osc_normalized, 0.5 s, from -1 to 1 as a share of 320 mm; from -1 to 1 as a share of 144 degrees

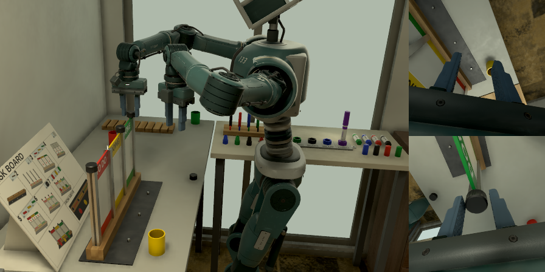R 496 65 284, -1 -1 -100, 100 -6 -1, 36. L 312 248 319, 0 0 -100, -77 63 0, 44. Base. Camera 136 1433 763, 7 -93 -37, -100 -9 3

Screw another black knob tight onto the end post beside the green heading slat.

[0.002, 0.002, 0.001, 0.000, 0.002, 0.441, 0.35, 0.000, 0.000, 0.000, 0.000, 0.000, 0.000, 0.19, 0.000, 0.000, 0.000]
